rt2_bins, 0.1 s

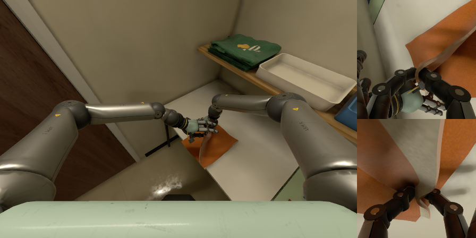R 625 -218 780, 13 -4 -99, 48 88 3, 0, tips 0 -10 146, 23 94 136, 0 7 147, -23 96 135. L 483 -143 937, 0 -76 -65, -5 65 -76, 0, tips 0 12 146, 23 -78 145, 0 -5 147, -23 -78 145. Base. Head 0 53. Camera 131 -1 1543, 60 0 -80, 0 -100 0

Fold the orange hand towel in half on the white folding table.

0 128 128 128 128 128 128 255 128 128 128 128 126 129 128 128 128 128 126 129 128 128 128 128 128 128 255 128 128 128 128 128 128 128 128 128 128 128 128 128 128 128 128 128
